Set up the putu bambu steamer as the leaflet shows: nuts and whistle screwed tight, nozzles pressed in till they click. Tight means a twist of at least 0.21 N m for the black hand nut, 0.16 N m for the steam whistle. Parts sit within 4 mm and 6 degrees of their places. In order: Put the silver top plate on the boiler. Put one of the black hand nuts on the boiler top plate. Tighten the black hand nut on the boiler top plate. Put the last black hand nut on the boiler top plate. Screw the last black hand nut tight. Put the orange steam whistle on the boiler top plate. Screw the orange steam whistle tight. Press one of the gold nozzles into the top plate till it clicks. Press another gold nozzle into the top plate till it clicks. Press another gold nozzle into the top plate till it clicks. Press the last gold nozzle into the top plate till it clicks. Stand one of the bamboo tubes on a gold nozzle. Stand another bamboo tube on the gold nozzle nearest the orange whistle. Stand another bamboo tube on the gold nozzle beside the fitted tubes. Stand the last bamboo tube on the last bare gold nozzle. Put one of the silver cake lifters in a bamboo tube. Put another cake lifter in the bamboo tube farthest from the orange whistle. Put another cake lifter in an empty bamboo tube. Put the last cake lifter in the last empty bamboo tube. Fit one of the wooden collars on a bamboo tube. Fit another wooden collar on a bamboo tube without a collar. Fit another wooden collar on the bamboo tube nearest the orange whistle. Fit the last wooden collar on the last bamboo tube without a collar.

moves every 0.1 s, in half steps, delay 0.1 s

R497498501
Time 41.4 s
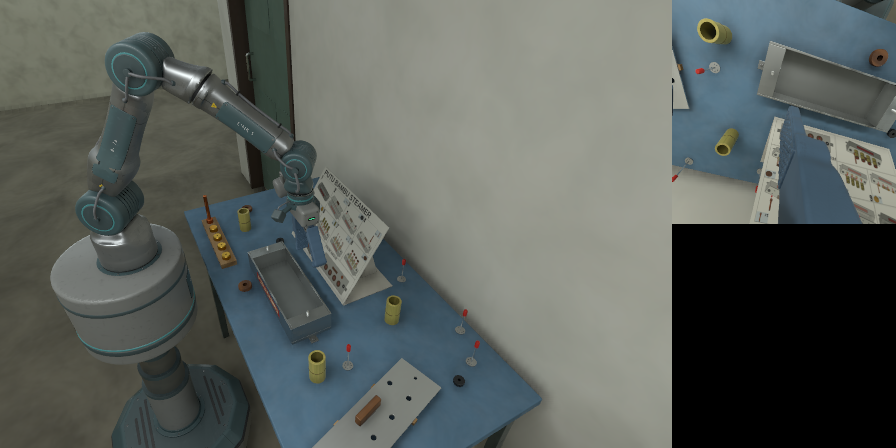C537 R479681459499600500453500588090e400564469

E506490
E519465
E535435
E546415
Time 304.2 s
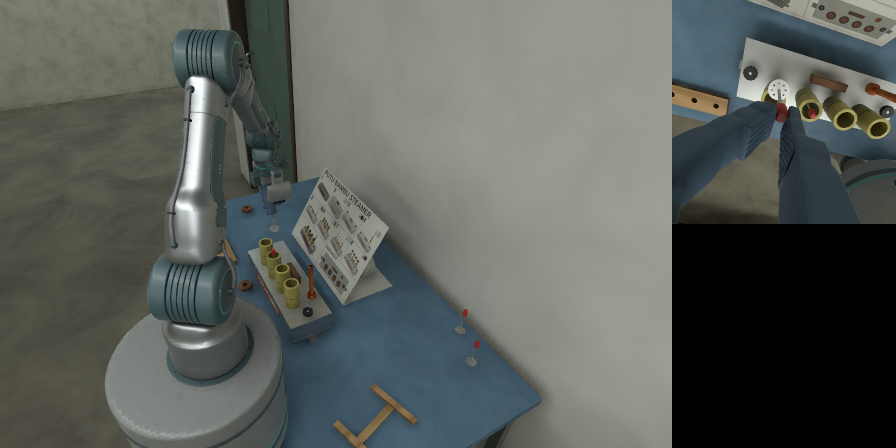C537 R450688508500600500545499411010e444555440

R470524485
R487508491
R496500496
hold
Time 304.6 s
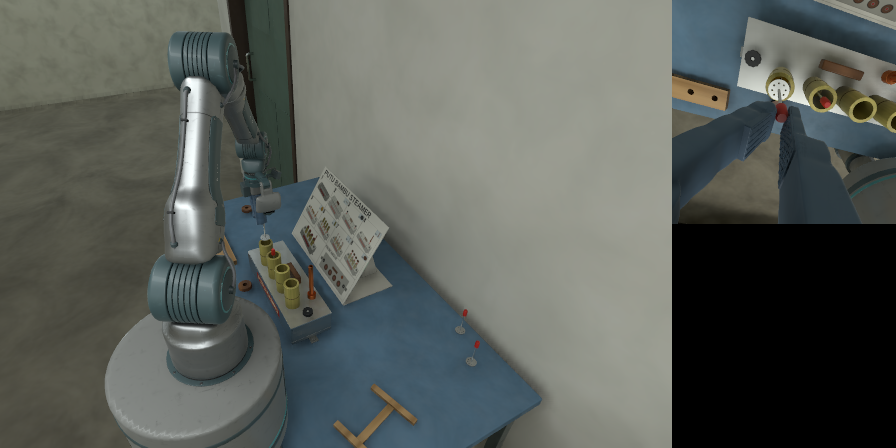C537 R444693506500600500545500411010e440557442

hold
R499500497499500497500
R499504497497500496500
R496510498496500494500
R496512498495500493500
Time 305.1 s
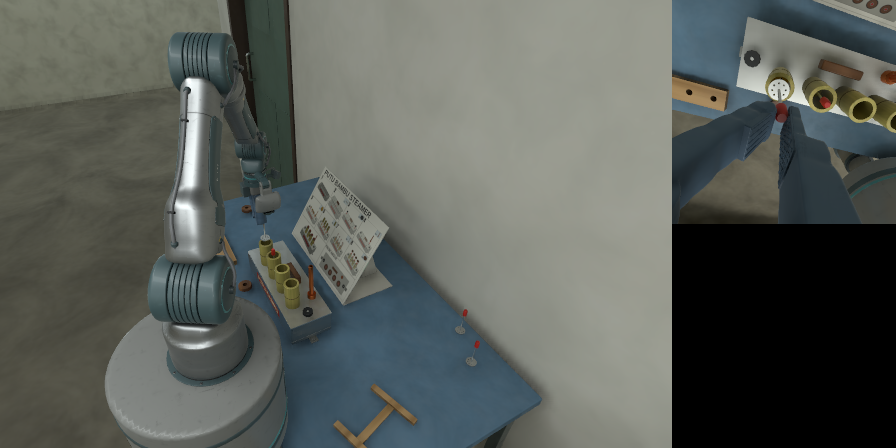C537 R444694506501600499545498411010e440557443

R496510498
R496506498499500497500
R499504497
R499508497
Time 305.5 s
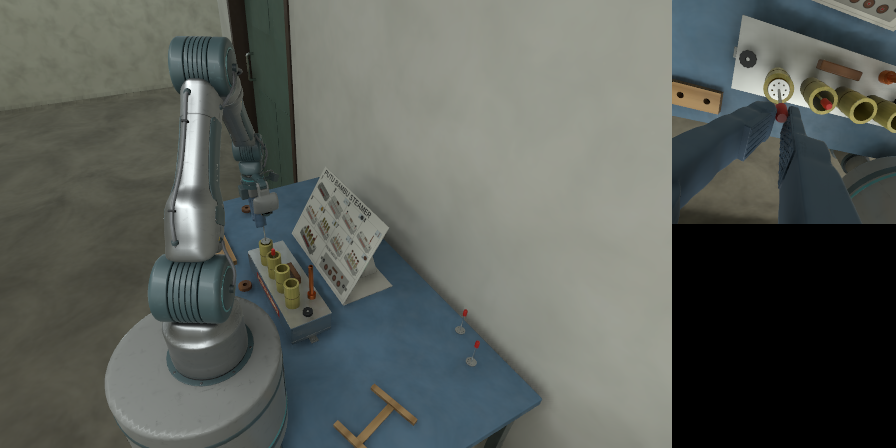C537 R444696506505600496545494411010e439559446

R499518497
R499530497
R499542497
R501548498
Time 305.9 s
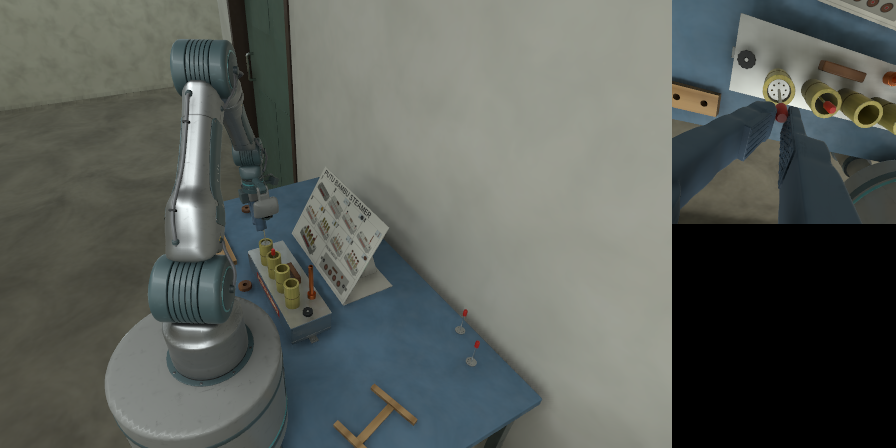C537 R444701506505600496545494411010e439562449

R499548497
R499542497
R499532497
R500520496500500500500
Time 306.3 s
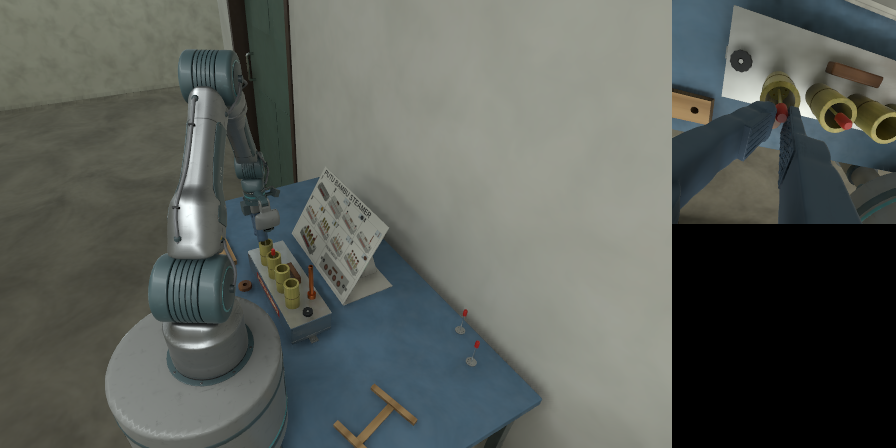C537 R444711506505600496545494411010e439568455

R499508497
hold
hold
R499500497500500500511
hold
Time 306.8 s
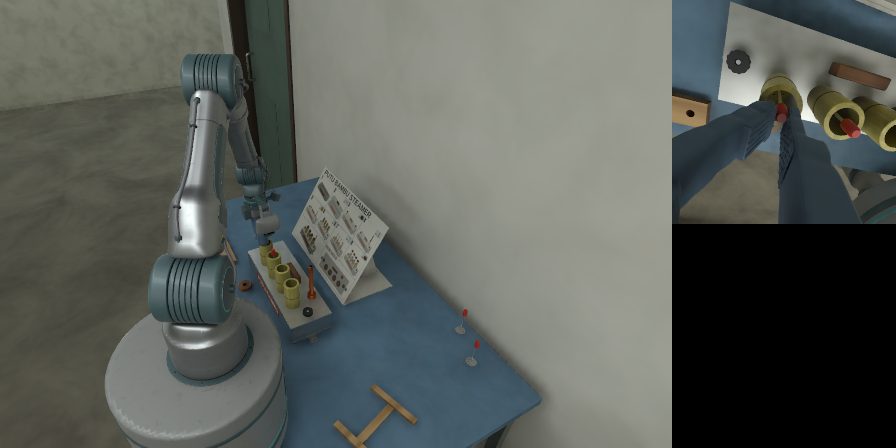C537 R444714506505600496544494411010e439570456

hold
hold
R500494496
R502488492
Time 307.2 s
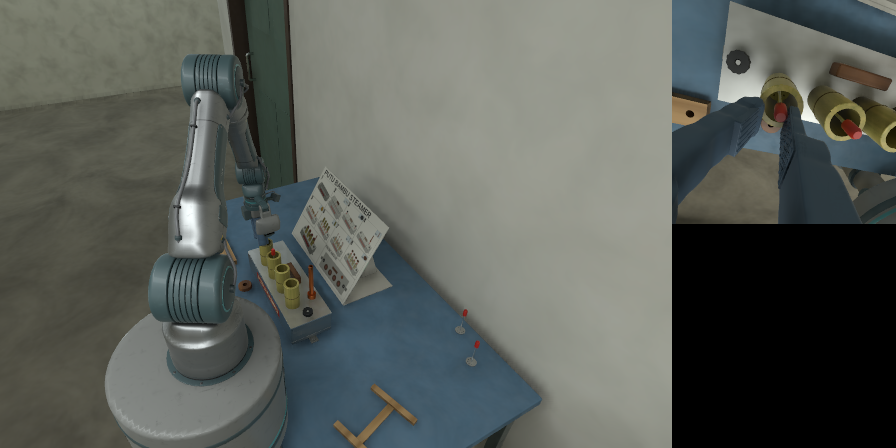C537 R444715506505600496544494411021e439570457

R502480492
R500470496
R502454496500502500500
R507436490500506500500
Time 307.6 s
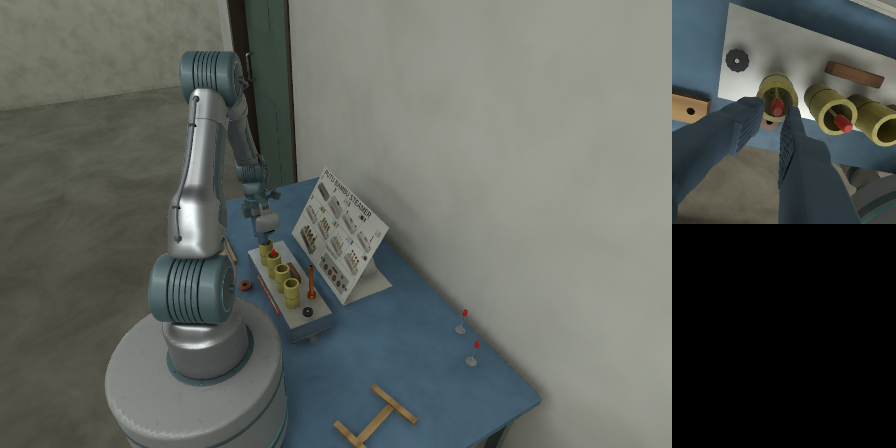C537 R444711505505600496544494411021e439567454

R520438478500514500505
R536460462503526499500
R557482450503540499500
R573492440503550499500
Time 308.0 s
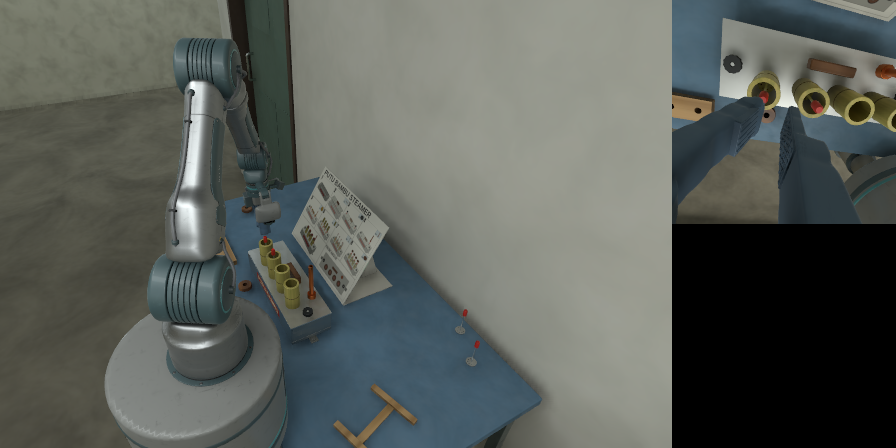C537 R449700501505600496535495406022e441560446

R585496432502556499500
R589498432502560498500
R590498433502562498500
R593498437502560498500
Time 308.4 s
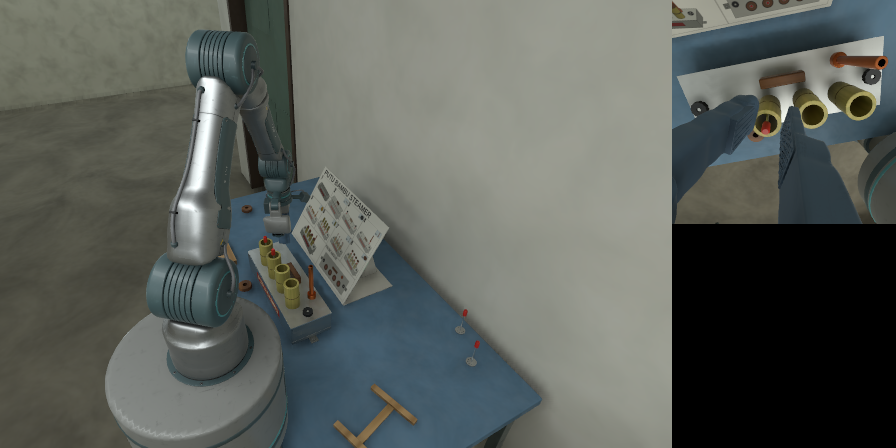C537 R466700488503600497494497400026e451555439

R595498439502560498500
R596498443501562498500
R599496446501562497500
R599496448502562496500
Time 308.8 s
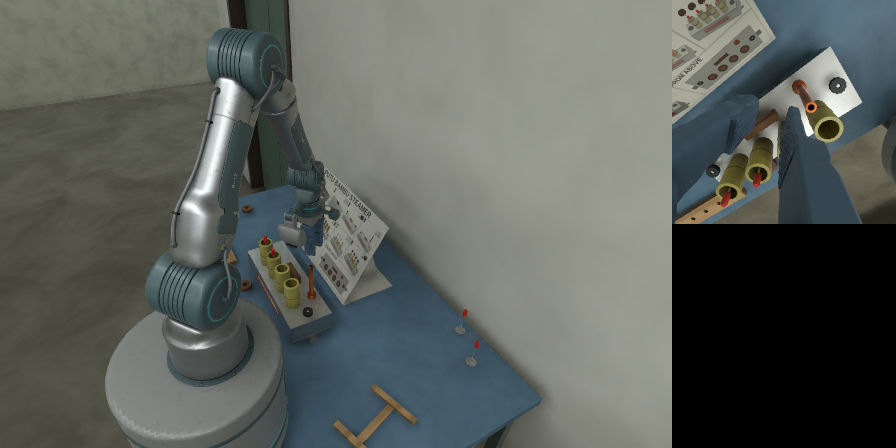C537 R486700476502600497451499413026e462554432

R602498453503562498500
R604500456501562499500
R604506458501562498500
R603514461501562498500
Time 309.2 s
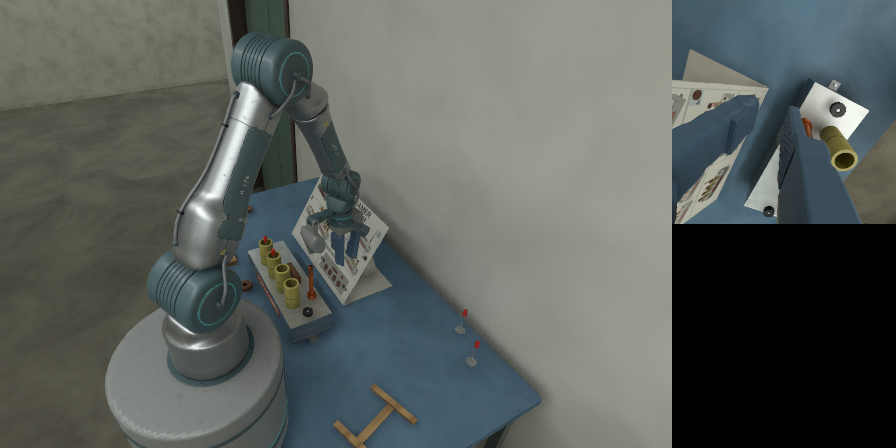C537 R508700466502600498417500444026e474555427

R603520465501562498500
R603528470501560498500
R603532474500558498500
R604534475500558498500
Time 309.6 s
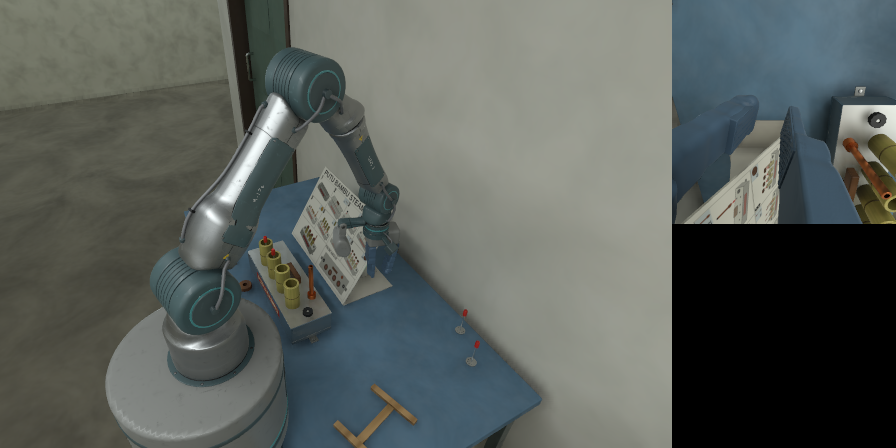C537 R530704459501600499401500487026e488561424

R604532478502560498500
R605532483502560498500
R605532486502558498500
R606534488501556497500
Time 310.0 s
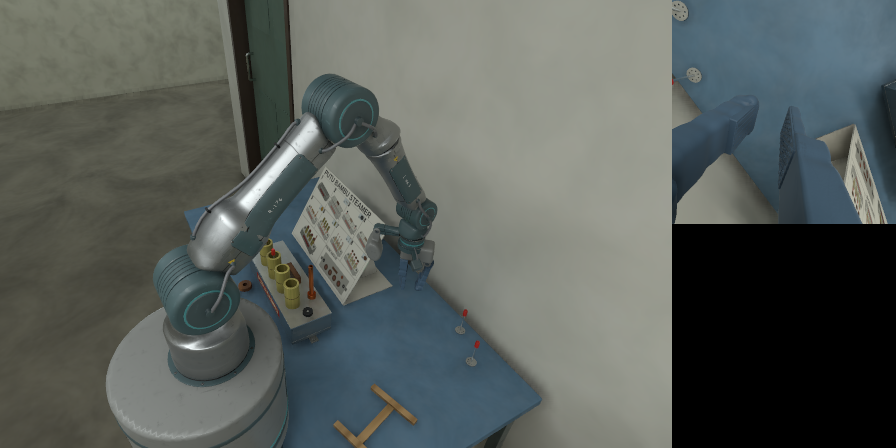C537 R553712454500600499405500531026e502572422

R605534490501556497500
R605532494501558497500
R599532496502554499500
R589530499501548499500
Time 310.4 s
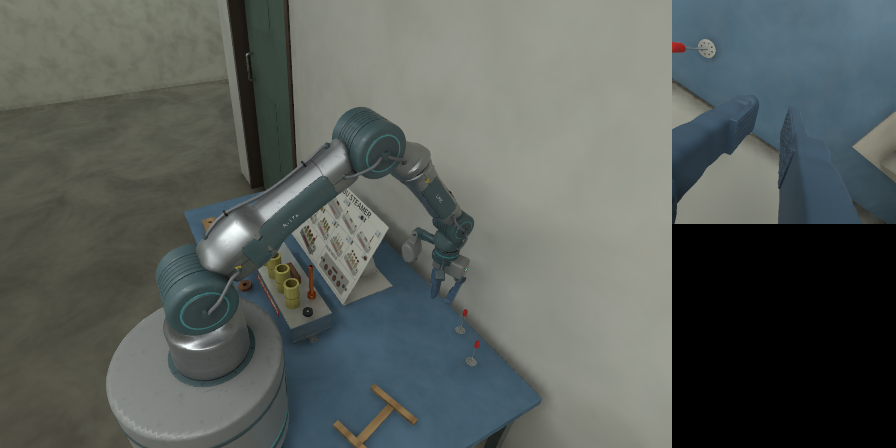C537 R575719452500600499427500568026e515587421

R569524500501538499500
R546514502501524498500
R522506502499512497500
R506500501
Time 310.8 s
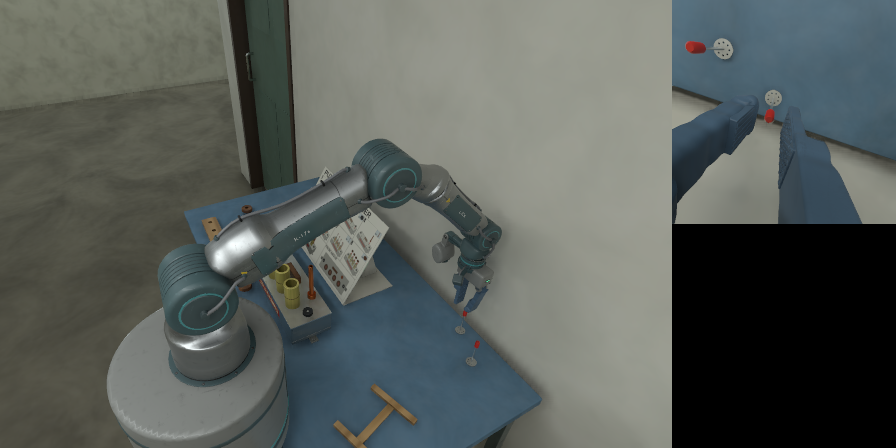C537 R591725452499600500449499586026e523601420

R499498502501500498500
hold
hold
R499498502
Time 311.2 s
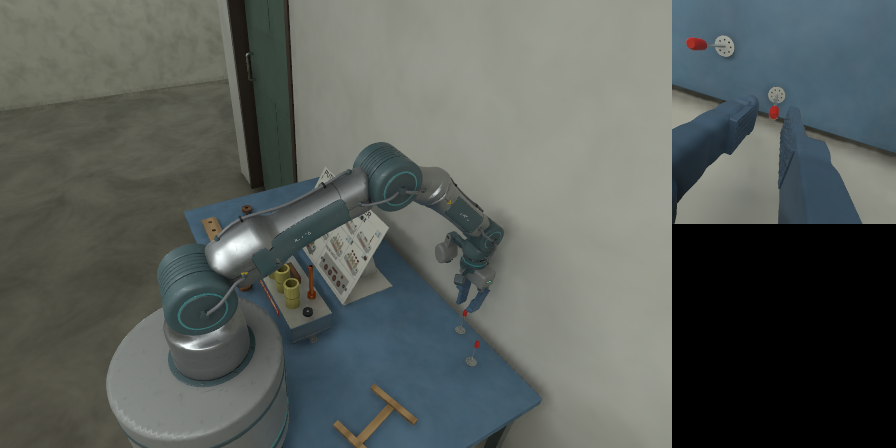C537 R592725452500600500451500587026e523602420

R502498504
R509498505
R511498504
R509504505
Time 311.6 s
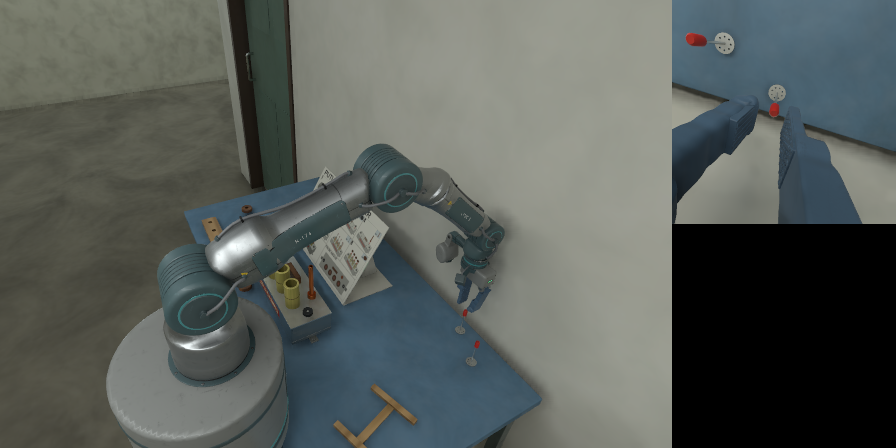C537 R593726453500600500450500587026e524603420

R503512502
R500524500
R498532499
R497534501
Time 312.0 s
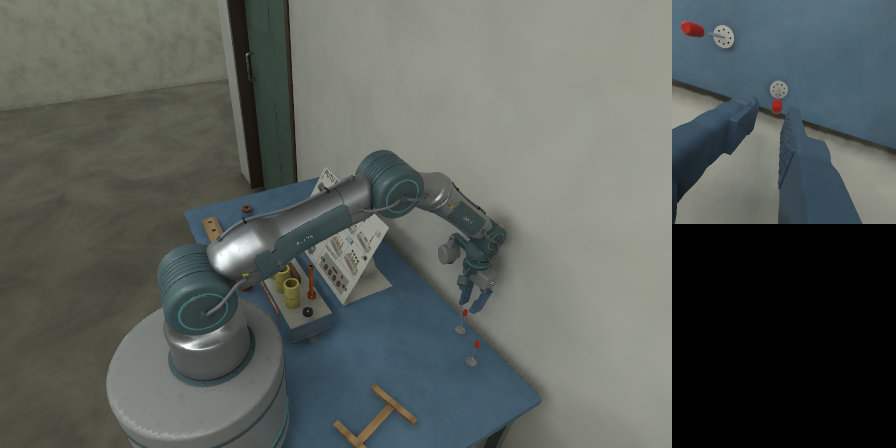C537 R595729453500600500450500587026e525607421

R497532501
R498522499
R498512499
R500504496
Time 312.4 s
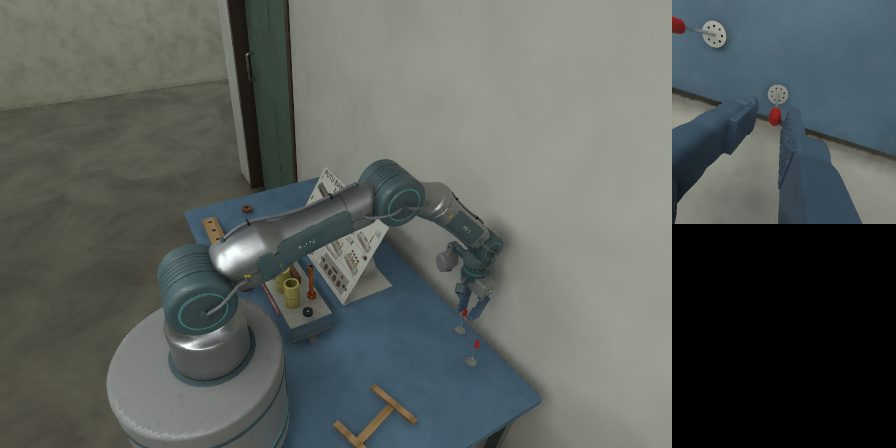C537 R595736454500600500450500587026e526612422

R501502494
hold
hold
R497498498500500500474
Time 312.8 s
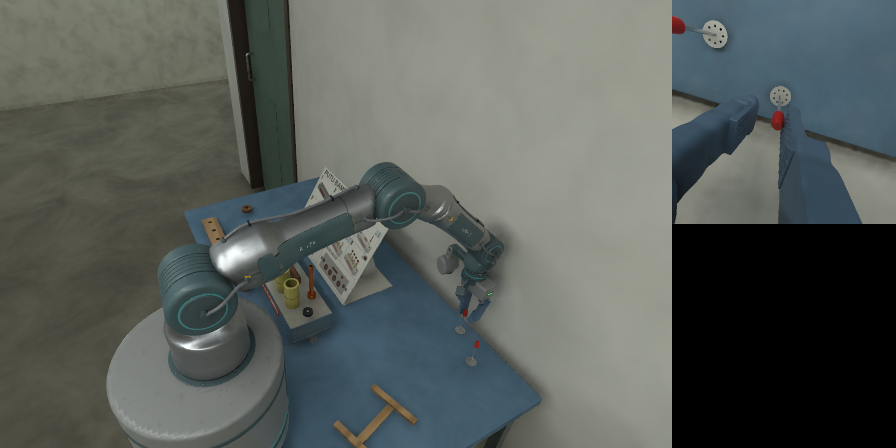C537 R595737453500600500450500587026e527613421

hold
hold
hold
R497496501
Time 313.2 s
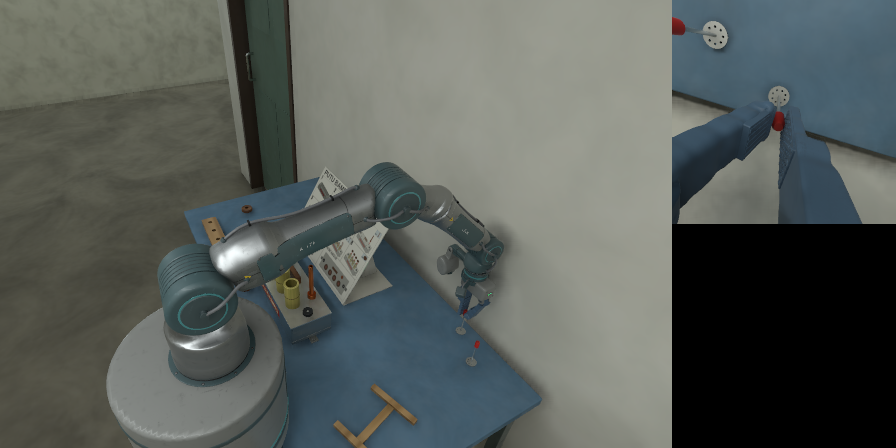C537 R595737453500600500450500587010e527613421

R498490499
R498480499
R498462499
R497450501
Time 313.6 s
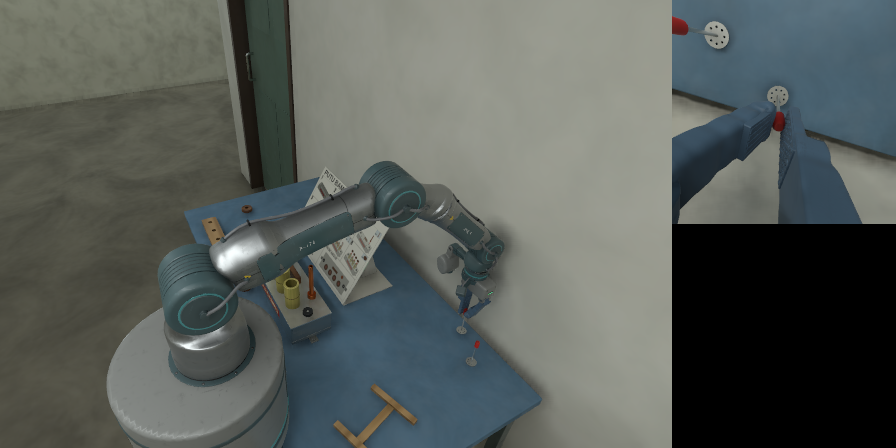C537 R595736453500600500450500587010e526612421

R496452500
R498462499
R498480499
R498492499
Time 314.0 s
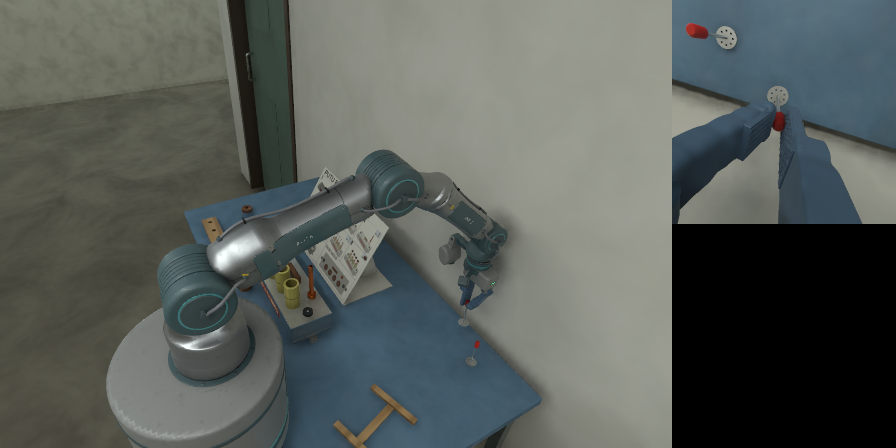C537 R595727453500600500450500587010e525606420

hold
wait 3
R497496501
R495496501
hold
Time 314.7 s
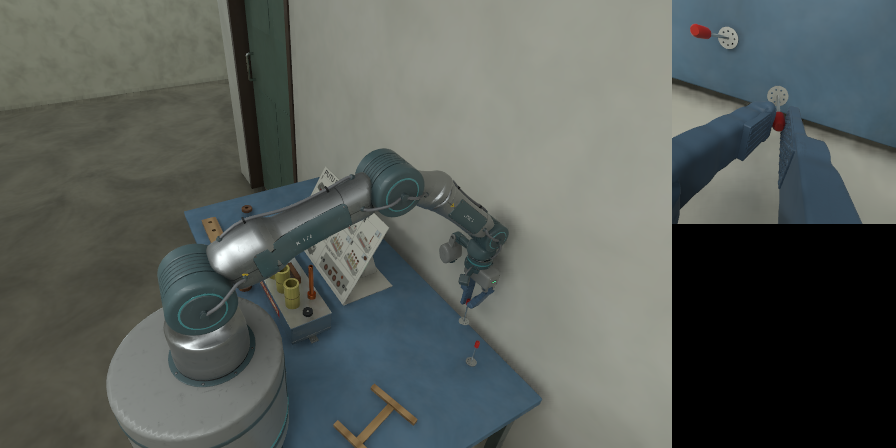C537 R595726453500600500450500587010e524605420

R497498501
hold
hold
R487488499
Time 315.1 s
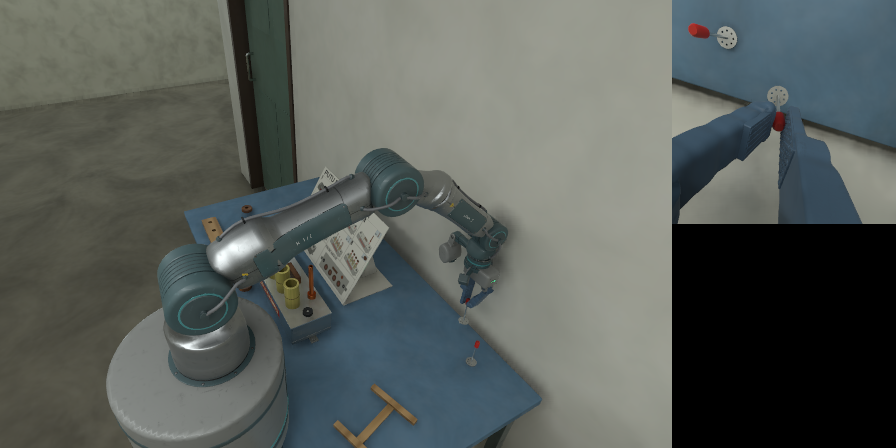C537 R595726453500600500450500587010e524605421

R473478503
R451462509
R433452512
R416446514
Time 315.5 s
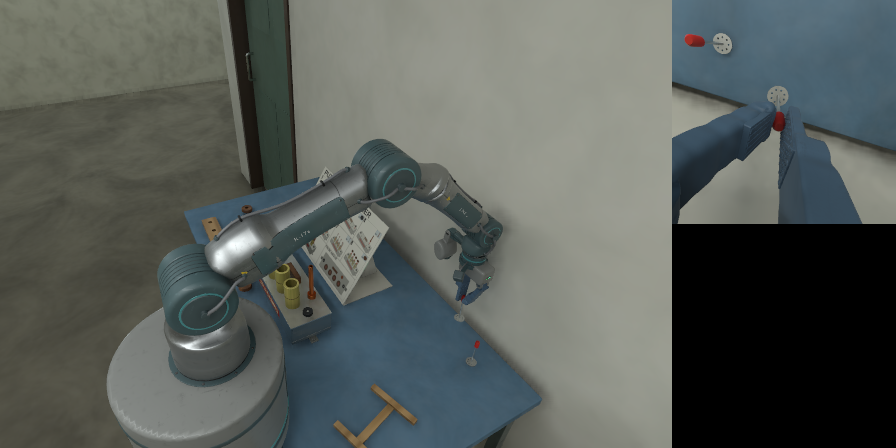C537 R590722454500600500450500587010e521598421

R407448518
R404450519
R402450518
R403450516
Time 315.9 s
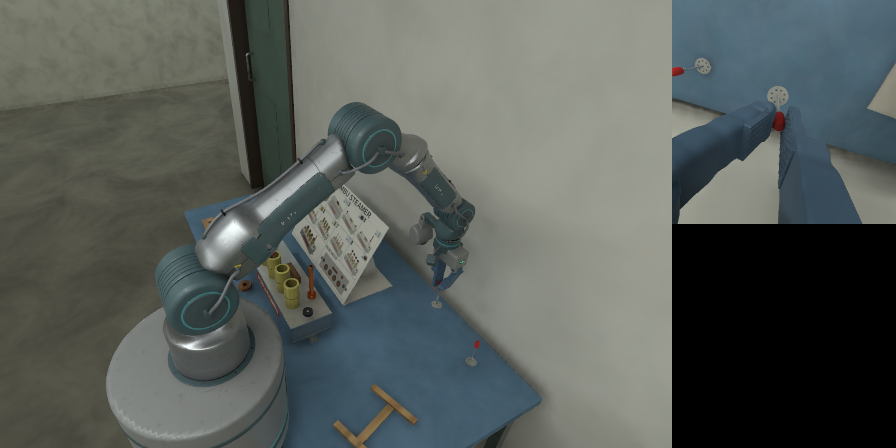C537 R571712458501600500450500587010e510581423

R403448516
R404450519
R404450519
R402450518
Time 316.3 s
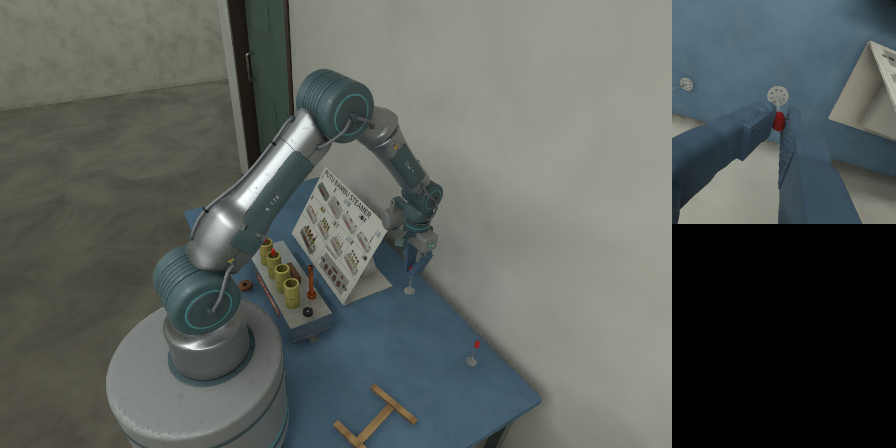C537 R551701461501600500450500587010e496567423

R403450516
R405450517
R405448517499498502500
R405448517
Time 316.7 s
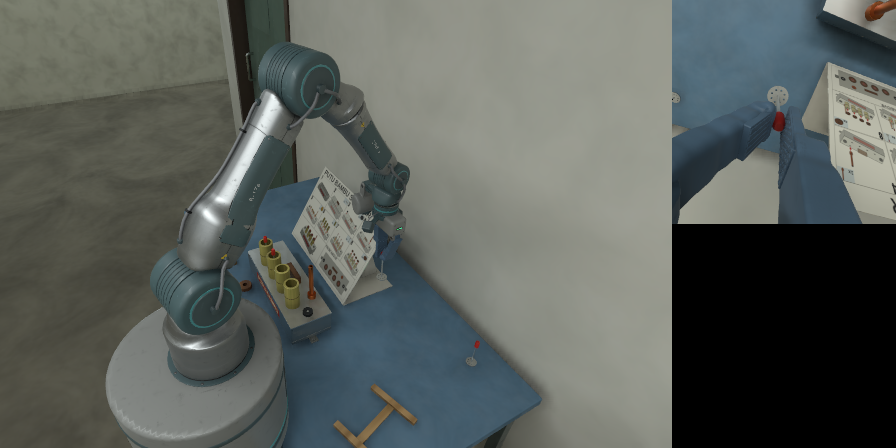C537 R530691465501600500450500587010e482556422

R404452518
R401458519
R399466518
R397480519
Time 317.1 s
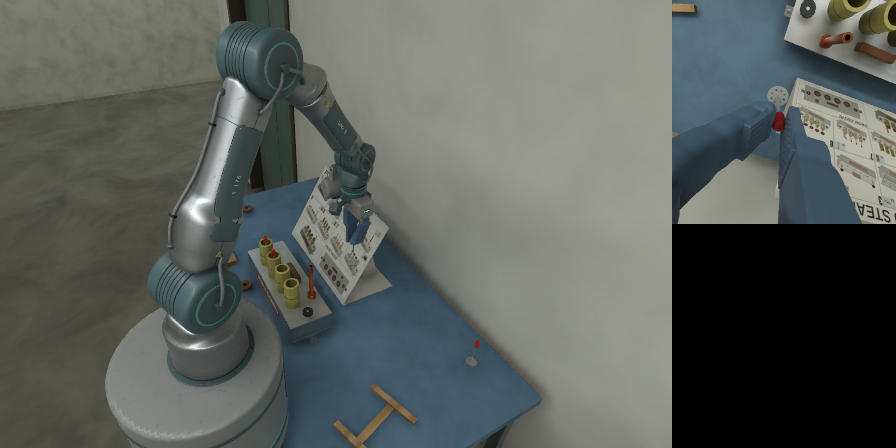C537 R510681470501600499450501586010e467548418

R394492519
R394500519
R394508519
R397522519
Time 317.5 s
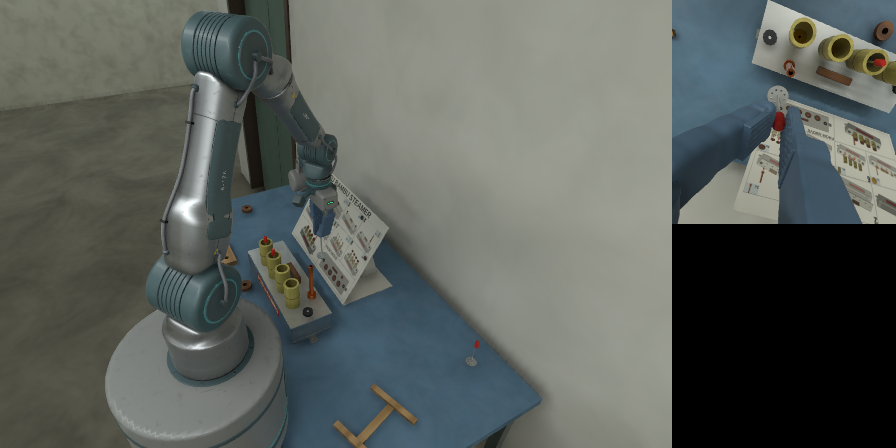C537 R488679474501600499450501586010e456545417

R404536518
R415548515
R427554513
R449542508
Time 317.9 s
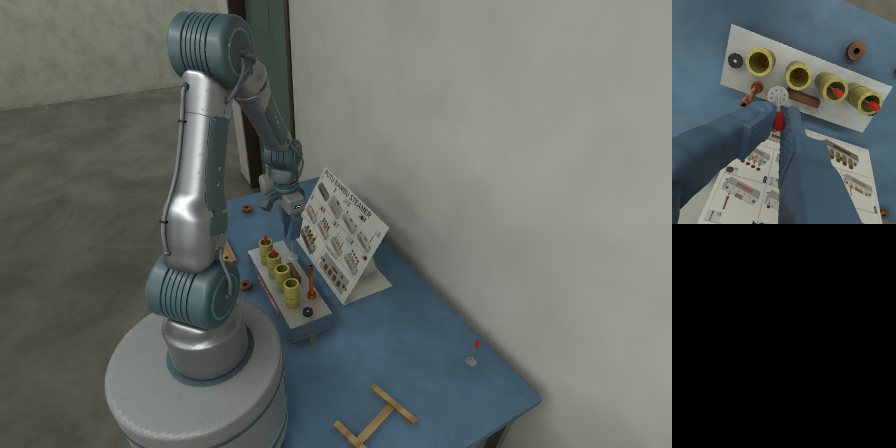C537 R467686478501600499450501586010e449546423

R470526503
R486510501
R494502499502498501500
hold
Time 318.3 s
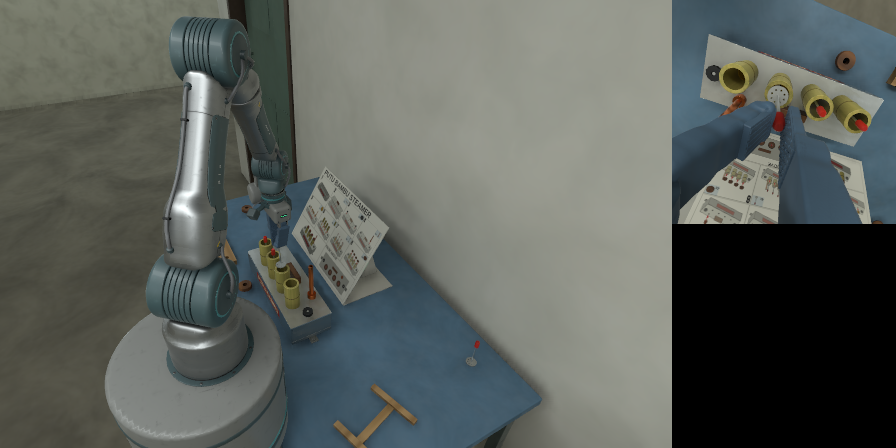C537 R460693479500600499450501586010e448549429

hold
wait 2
R501498498
R502498497
hold
